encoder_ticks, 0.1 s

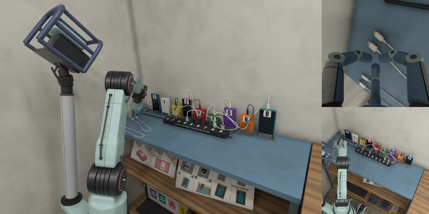R joints -33 14 90 24 42 120, 463 397 48, 14 54 -83, -20 -80 -56, 15, tips 0 -16 133, 13 8 132, -13 8 132. Torso joints 69. Base. Camera -294 -567 527, 69 64 -34, 65 -75 -11
1667,2208,3075,2323,2526,3417,15,0,-16,133,13,8,132,-13,8,132,69,0,0,2048

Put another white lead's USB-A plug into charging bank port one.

1665,2218,3072,2325,2518,3416,15,0,-16,133,13,8,133,-14,8,133,69,0,0,2048
